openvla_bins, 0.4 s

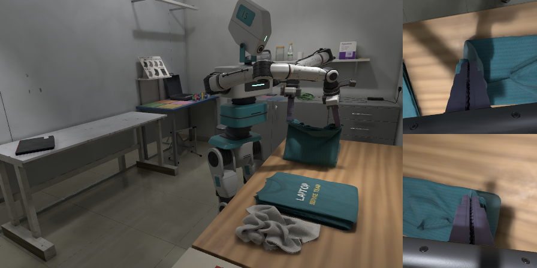R 666 -51 1256, 38 82 42, -45 56 -70, 3. L 473 -82 1384, -2 98 20, 51 -16 84, 2. Base. Camera 554, -4 -96 -28

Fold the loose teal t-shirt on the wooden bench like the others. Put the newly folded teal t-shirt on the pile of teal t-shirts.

129 128 130 128 128 128 0 129 128 129 128 128 127 0 128 128 128
